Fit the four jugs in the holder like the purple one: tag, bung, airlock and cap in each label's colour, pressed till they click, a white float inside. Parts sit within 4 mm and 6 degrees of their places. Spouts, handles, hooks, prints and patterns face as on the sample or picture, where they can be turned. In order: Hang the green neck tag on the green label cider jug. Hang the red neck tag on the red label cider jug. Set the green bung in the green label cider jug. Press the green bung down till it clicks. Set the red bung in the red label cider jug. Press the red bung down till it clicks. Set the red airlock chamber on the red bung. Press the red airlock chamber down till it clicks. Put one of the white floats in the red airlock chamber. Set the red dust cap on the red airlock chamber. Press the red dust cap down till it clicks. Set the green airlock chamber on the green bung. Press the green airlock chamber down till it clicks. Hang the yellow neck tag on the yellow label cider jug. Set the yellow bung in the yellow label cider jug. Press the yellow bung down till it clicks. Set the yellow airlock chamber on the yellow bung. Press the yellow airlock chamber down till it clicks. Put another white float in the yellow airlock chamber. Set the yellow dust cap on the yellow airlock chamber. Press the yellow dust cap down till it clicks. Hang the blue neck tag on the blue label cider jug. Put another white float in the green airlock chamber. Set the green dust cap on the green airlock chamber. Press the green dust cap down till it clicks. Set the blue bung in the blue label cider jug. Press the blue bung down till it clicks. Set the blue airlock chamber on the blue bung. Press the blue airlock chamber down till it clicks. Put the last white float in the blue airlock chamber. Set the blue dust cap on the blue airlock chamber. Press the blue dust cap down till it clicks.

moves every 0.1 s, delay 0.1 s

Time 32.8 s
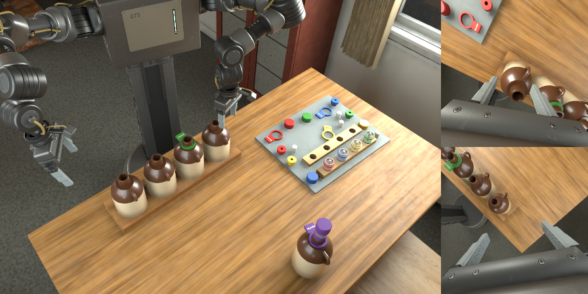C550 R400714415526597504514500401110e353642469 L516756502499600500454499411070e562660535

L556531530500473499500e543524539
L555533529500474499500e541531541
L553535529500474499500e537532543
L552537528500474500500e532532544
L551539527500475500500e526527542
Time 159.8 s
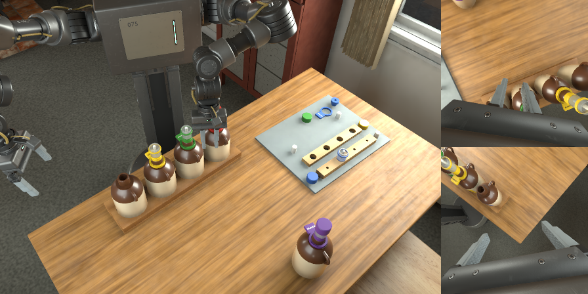C550 R381714407526597500501500400110e342642467 L503742458503597474401500488030e550652502

L572512508499489499500
L572512510499489499500
L571513511499489499500
L571513513498489499500e541513538
L571514514498489499500e538513540
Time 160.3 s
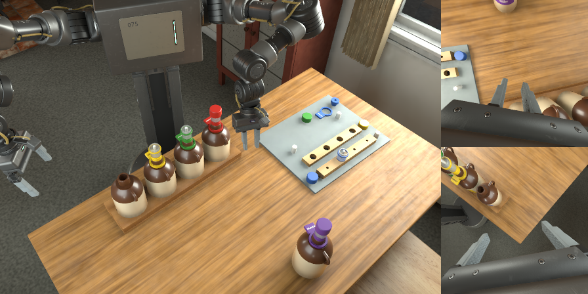C550 R381714407526597500501500400110e342642467 L537749463508596473405500470030e573659519

L571514515498489499500e535513541
L571515517498488499500
L570514518498488499500
L569515519498488499500
L568515521499488499500
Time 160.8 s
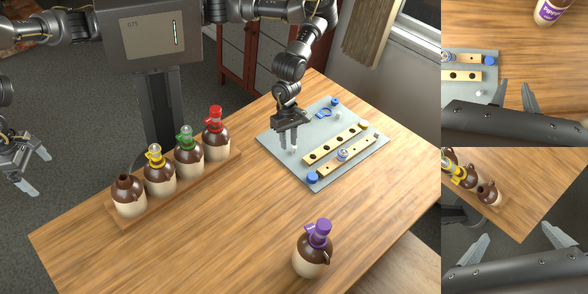C550 R381714407526597500501500400110e342642467 L571755471515595472412500452030e588666539

L568516523499488499500e520522541
L567516524498489498500
L567517526498489498500
L566517527498488498500
L566517529499488498500
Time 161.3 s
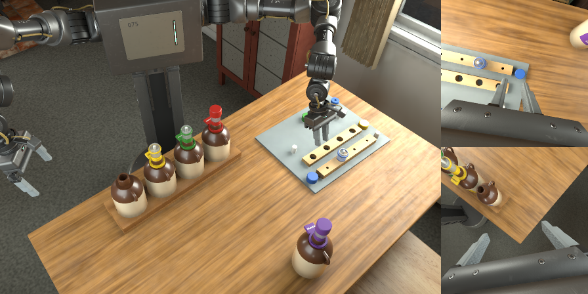C550 R382714407526597500501500400110e343642467 L603764483521594474423500436030e596676557

L564517529499488498500
L563518531498488499500
L563519533498488499500
L562519535498488498500
L561519536499488498500
